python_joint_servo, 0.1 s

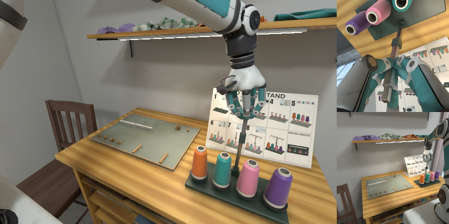R joints 31 28 79 -9 63 -37, 599 -359 276, 9 -21 -97, 98 17 5, 9, tips 0 -12 147, 11 -3 147, 8 10 146, -7 10 146, -12 -4 147. Torso joints 643. Base. Camera 106 -348 490, 80 42 -42, 45 -89 -3
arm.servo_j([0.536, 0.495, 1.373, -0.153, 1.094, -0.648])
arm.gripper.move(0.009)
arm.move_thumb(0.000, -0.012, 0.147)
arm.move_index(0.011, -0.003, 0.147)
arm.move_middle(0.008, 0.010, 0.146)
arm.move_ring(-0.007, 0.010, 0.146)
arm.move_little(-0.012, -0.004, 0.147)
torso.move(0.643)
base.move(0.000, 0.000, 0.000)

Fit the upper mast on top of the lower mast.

arm.servo_j([0.537, 0.497, 1.382, -0.154, 1.084, -0.647])
arm.gripper.move(0.000)
arm.move_thumb(0.000, -0.002, 0.141)
arm.move_index(-0.003, -0.002, 0.139)
arm.move_middle(0.004, 0.002, 0.141)
arm.move_ring(-0.004, -0.001, 0.140)
arm.move_little(0.004, 0.000, 0.137)
